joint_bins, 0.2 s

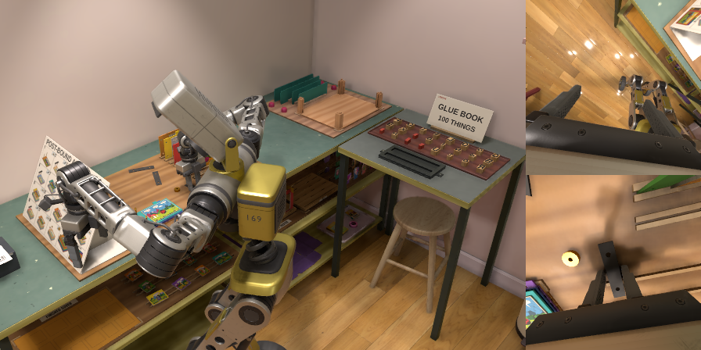R joints 95 84 -114 118 -94 76 -117, 316 -367 25, -9 3 -100, -48 -88 1, 29. L joints 23 117 6 116 127 -104 26, 271 378 329, 0 0 -100, 0 -100 0, 110. Torso joints 370. Base. Camera -422 1243 1185, 23 -81 -54, -96 -27 -1

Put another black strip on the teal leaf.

128 128 128 128 128 128 128 68 128 128 128 128 128 128 128 255 128 128 128 128
